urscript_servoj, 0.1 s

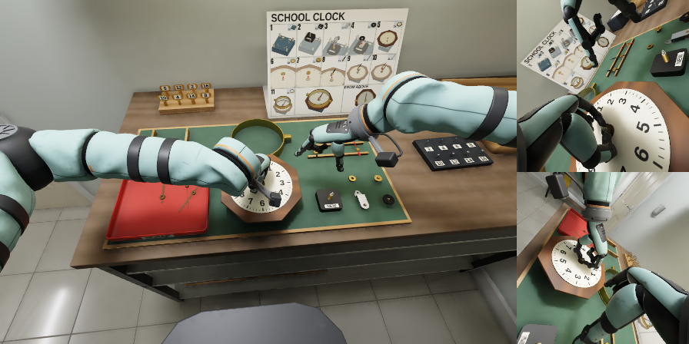R joints 72 79 -65 122 104 -53 13, 447 -169 132, 0 0 -100, 50 87 0, 60, tips 13 -11 103, 13 87 105, 5 36 62. L joints 83 34 -79 114 66 -89 104, 439 -41 67, 0 -1 -100, -90 44 -1, 6, tips 14 -26 90, 16 -51 91, 6 -38 52. Torso joints 227. Base. Head -5 46. Camera 147 -7 520, 58 -6 -81, -8 -100 1
servoj([1.2609, 1.3822, -1.1384, 2.1364, 1.8111, -0.9296, 0.2335]) # right
rq_move(66) # right
set_thumb([0.013, -0.011, 0.103]) # right
set_index([0.013, 0.087, 0.105]) # right
set_middle([0.005, 0.036, 0.062]) # right
servoj([1.4405, 0.5856, -1.3800, 1.9968, 1.1551, -1.5515, 1.8231]) # left
rq_move(236) # left
set_thumb([0.014, -0.026, 0.090]) # left
set_index([0.016, -0.051, 0.091]) # left
set_middle([0.006, -0.038, 0.052]) # left
set_torso([0.227])
set_base([0.000, 0.000, 0.0000])
set_head([-0.0860, 0.8015])

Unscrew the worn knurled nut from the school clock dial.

servoj([1.2598, 1.3818, -1.1383, 2.1338, 1.8128, -0.9287, 0.2297]) # right
set_thumb([0.013, -0.010, 0.103]) # right
set_index([0.013, 0.089, 0.104]) # right
servoj([1.5077, 0.4503, -1.4256, 1.9286, 1.3544, -1.9625, 2.4434]) # left
rq_move(255) # left
set_thumb([0.016, -0.035, 0.086]) # left
set_index([0.017, -0.043, 0.087]) # left
set_middle([0.006, -0.037, 0.053]) # left
set_base([0.000, 0.000, -0.0001])
